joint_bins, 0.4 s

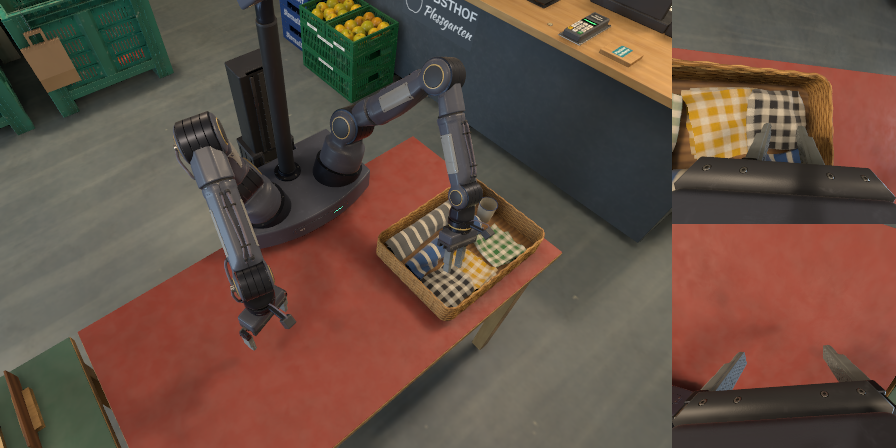R joints -9 22 -28 98 -11 57 -31, 442 -346 193, 0 0 -100, 34 -94 0, 110. L joints 11 39 8 98 -12 25 -1, 561 190 108, 33 -29 -90, -7 -96 28, 36. Torso joints 534. Base. Camera 907 -464 1216, -48 34 -80, 59 81 -1

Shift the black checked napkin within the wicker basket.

128 128 128 128 128 128 128 255 176 152 164 77 157 201 82 83 128 128 128 128
